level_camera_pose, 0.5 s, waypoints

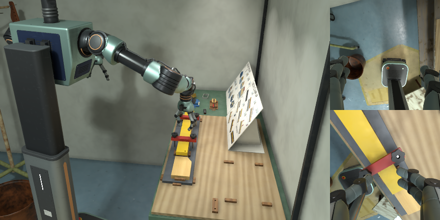R 104 766 1444, 1 100 0, 80 -1 -60, 43, tips 0 -30 145, 12 29 146, -12 31 147. L -442 668 1943, 0 100 0, 92 0 -40, 126, tips 0 75 145, 12 -74 147, -12 -74 147. Base. Camera 936, 0 42 91, 100 0 0
R526691611501600500580499440043t500500500i500500500m500500500 L389667736500600500592500460126t500500500i500500500m500500500 B500500500

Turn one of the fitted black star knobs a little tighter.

R511688611500600500580500440045t500499500i500502500m500500499 B501499500
